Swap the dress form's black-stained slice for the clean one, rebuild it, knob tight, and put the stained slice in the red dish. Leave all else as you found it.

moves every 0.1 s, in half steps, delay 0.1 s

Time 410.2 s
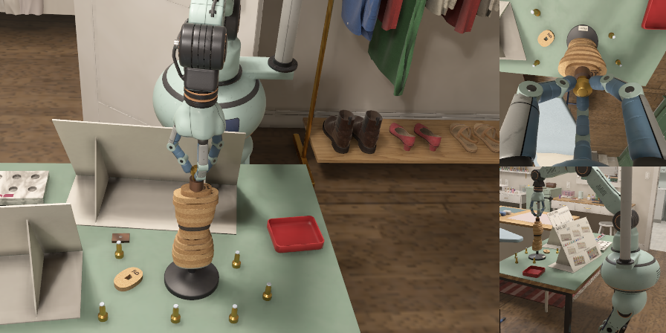C536 R489675486500600500598499481019t500482645i515510646m485508646e490593572

R497498499498400501500
R497498499498400501500
R497498499498402501500
R499498498498402501500
R499496498498400501500
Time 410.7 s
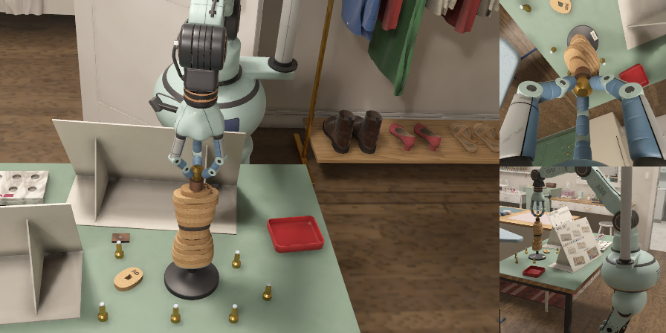C536 R489675487500600500574499567019t500482645i515510646m485509646e490594572

R499496498499406503500
R499496498498442501500
R499496498498480501500
hold
hold
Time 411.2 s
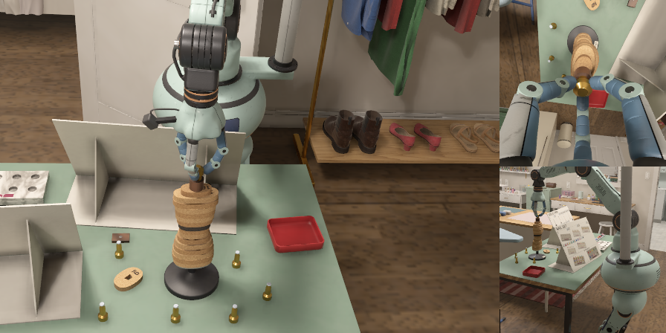C536 R489674487500600501521499598019t500482645i515510646m485508646e491594572

Rt500515493i480487488m520489488
Rt500499500i499500500m501500500
Rt500498500i502501500m498501500
Rt500496500i503502500m497502500
Rt500496499i503501499m497501499
Rt500498500
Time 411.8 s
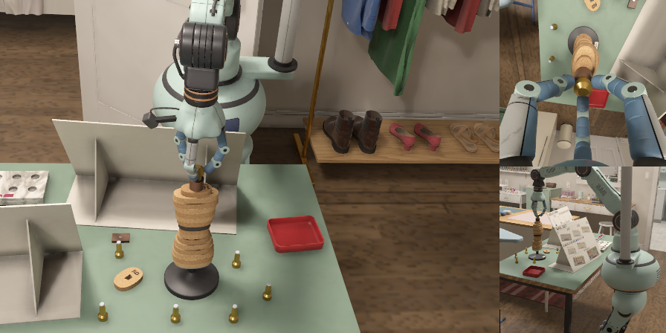C536 R489674486500600500521500598026t500479646i517512647m482511647e491593572

hold
Ri503501500m498502500
R500500500500522500500t500499501m498502501
R500500500500564500500t500498501
R500500500499594498500t500498501
R500500500501606497500m499500500
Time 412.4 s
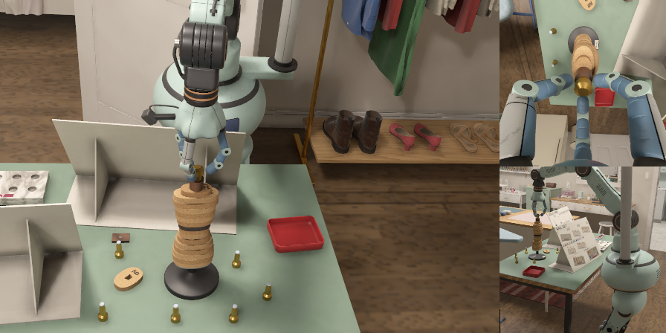C536 R489674486500600500541500591032t500476646i521513646m479512647e491593572

R498500501502604499500t500499500
R500500500500604500500
R500500500500606500500i501500500
R500500500502606499500
R500500500502604499500
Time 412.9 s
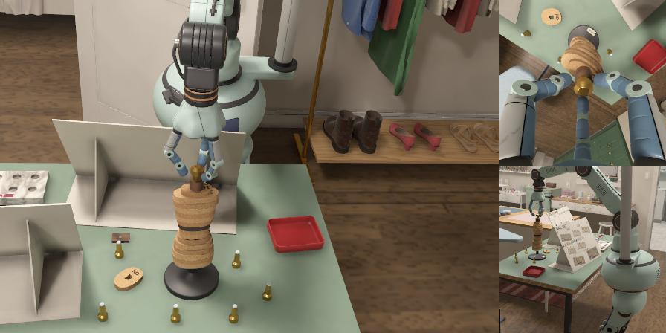C536 R489674486500600500599500516034t500475646i521513646m478512647e491593572

R500500500499604498500
R500500500499606498500
R500500500500606500500
R500500500502606499500
R500500500502604499500
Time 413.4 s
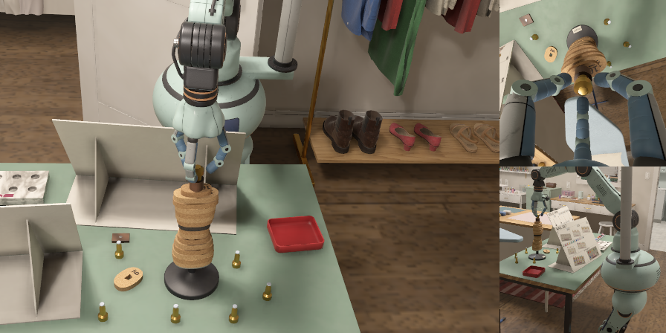C536 R489674486500600500568500426035t500475646i522513646m478512647e490593572

R498500501500604500500
R500500500500604500500
R500500500499604498500
R500500500499606498500
R500500500500606500500
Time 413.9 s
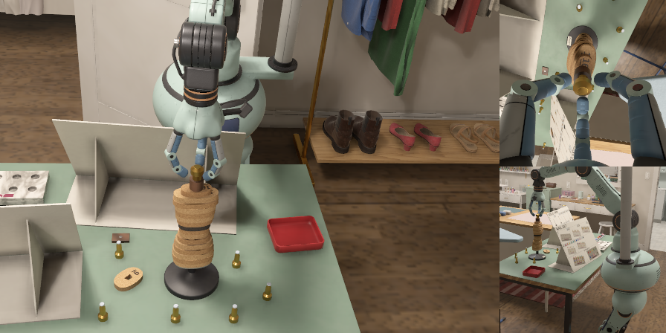C536 R489674486500600500477500403035t500475646i522513646m478512647e490593572

R500500500500606500500
R500500500499606498500
R501500502499606498500
R501500502502604499500
R500500500502606499500
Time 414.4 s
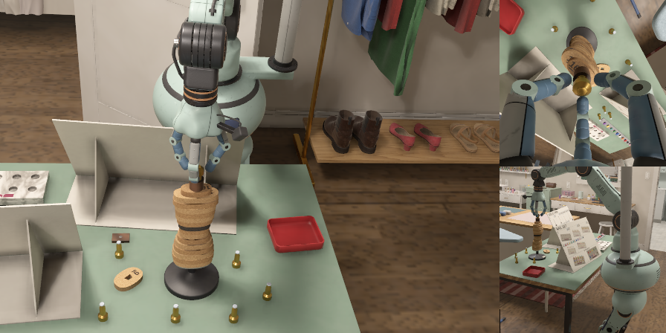C536 R489674487500600500406500465035t500475646i522513646m478512647e490593573

R500500500500606500500
R500500500500606500500
R500498500499604498500
R500500500499604498500
R500500500500606500500t500505500i497498500m505498500
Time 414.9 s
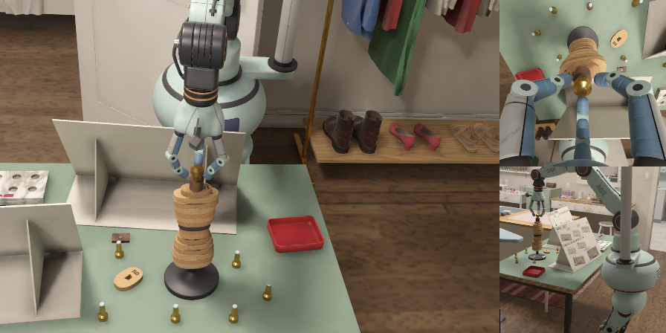C536 R489674487500600500419500559035t500475646i522513646m478512647e490593572

R500500500502606499500
R500500500500582500500i497498500m505497500
R498500501500538500500t500505500i496498500m505497500
R500500500500510500500m500499500
Rt500499500i496498500
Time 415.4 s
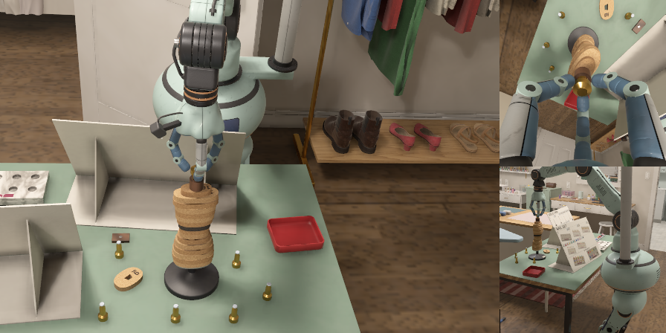C536 R489674487500600500482500598025t500480647i519511646m483510647e490593572

R500500500500476500500t500499499i496498500
R498500501500434500500t500502499i500499500m502498499
R500500500500406500500t500510496i491494495m512493494
R500500500501398502500t500518492i483489489m521489488
R500500500499398503500t500523488i475486483m527485482
